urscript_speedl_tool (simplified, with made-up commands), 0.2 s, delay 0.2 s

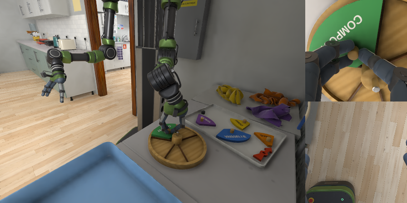R -561 353 744, -23 89 -39, -90 -5 44, 126, tips 0 -75 146, 12 74 147, -12 74 147. L 85 366 482, -8 99 12, 98 10 -16, 4, tips 0 11 145, 12 -11 146, -12 -11 145. Base. Camera 417, 1 44 90, 100 -3 0

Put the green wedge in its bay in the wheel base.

right: speedl(in_tool([0.000, 0.000, 0.000, 0.00, 0.00, 0.00]), a=5)
right: rq_move(0)
right: set_thumb([0.000, 0.000, 0.000])
right: set_index([0.000, 0.000, 0.000])
right: set_middle([0.000, 0.000, 0.000])
left: speedl(in_tool([0.000, -0.002, 0.007, -0.15, -0.12, 0.00]), a=5)
left: rq_move(255)
left: set_thumb([0.000, 0.000, 0.000])
left: set_index([0.000, 0.000, 0.000])
left: set_middle([0.000, 0.000, 0.000])
set_base([0.000, 0.000, 0.00])
